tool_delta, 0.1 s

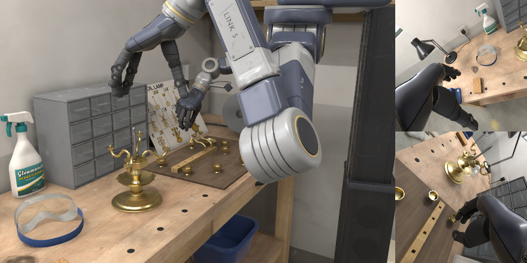R -36 377 1394, -20 97 11, -51 -1 -86, 21, tips 15 29 125, 23 65 126, 6 65 126, -10 40 66, -21 40 59. L -81 122 695, 0 100 0, 96 0 -28, 96, tips 15 12 123, 21 -106 124, 4 -106 125, -13 -107 122, -28 -104 102. Base. Camera 536, 0 28 96, 100 0 0

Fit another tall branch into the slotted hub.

R500444523500500499499t500500500i500501500m500500500r500500499l500500500 L500500500 B500500500
